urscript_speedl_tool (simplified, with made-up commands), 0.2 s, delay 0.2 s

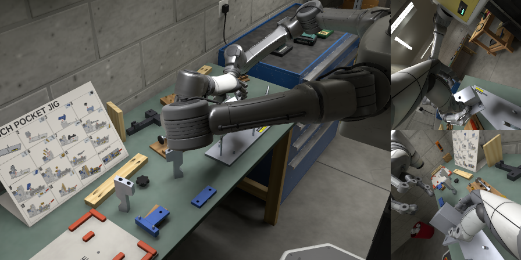R 134 807 1238, 41 43 -81, -91 31 -29, 35, tips 14 25 134, 25 76 135, 8 75 135, -11 46 60. L 121 730 1164, 20 85 49, -86 39 -33, 54, tips 13 -16 134, 26 -86 135, 6 -86 135, -11 -43 72. Base. Camera 1806, 0 59 81, 100 0 0

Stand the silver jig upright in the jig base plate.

right: speedl(in_tool([0.001, -0.001, 0.001, 0.00, 0.00, 0.00]), a=5)
right: rq_move(208)
right: set_thumb([-0.005, 0.001, 0.000])
right: set_index([0.000, 0.000, 0.000])
right: set_middle([0.000, 0.000, 0.000])
right: set_ring([0.000, 0.000, 0.000])
left: speedl(in_tool([0.000, -0.003, 0.000, -0.01, -0.03, 0.01]), a=5)
left: rq_move(123)
left: set_thumb([0.000, 0.000, 0.000])
left: set_index([0.000, 0.000, 0.000])
left: set_middle([0.000, 0.000, 0.000])
left: set_ring([0.000, 0.000, 0.000])
set_base([0.000, 0.000, 0.00])
